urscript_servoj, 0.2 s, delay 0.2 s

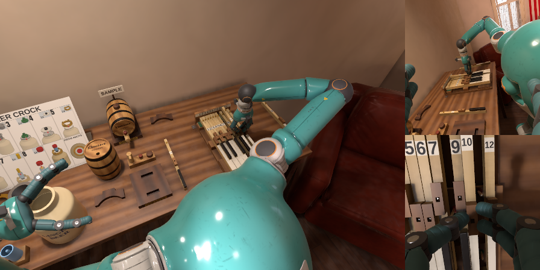R joints 98 122 -75 138 -84 75 -32, 342 -398 91, 10 -9 -99, -28 -96 6, 7, tips 0 -12 145, 12 12 147, -12 12 146. L joints 53 53 52 118 -33 95 -119, 279 273 393, -8 -99 -7, -93 10 -35, 126, tips 0 75 145, 12 -74 147, -12 -74 147. Torso joints 385. Base. Camera -116 203 893, 51 -42 -75, -64 -77 0
servoj([1.7170, 2.1239, -1.3133, 2.4169, -1.4720, 1.3079, -0.5583]) # right
rq_move(240) # right
set_thumb([0.000, -0.012, 0.145]) # right
set_index([0.012, 0.012, 0.147]) # right
set_middle([-0.012, 0.012, 0.146]) # right
servoj([0.9281, 0.9220, 0.9061, 2.0542, -0.5805, 1.6658, -2.0827]) # left
rq_move(0) # left
set_thumb([0.000, 0.075, 0.145]) # left
set_index([0.012, -0.074, 0.147]) # left
set_middle([-0.012, -0.074, 0.147]) # left
set_torso([0.385])
set_base([0.000, 0.000, 0.0000])

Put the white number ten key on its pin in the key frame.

servoj([1.7176, 2.1248, -1.3126, 2.4172, -1.4707, 1.3087, -0.5590]) # right
rq_move(237) # right
set_thumb([0.000, -0.014, 0.145]) # right
set_index([0.012, 0.013, 0.147]) # right
set_middle([-0.012, 0.014, 0.146]) # right
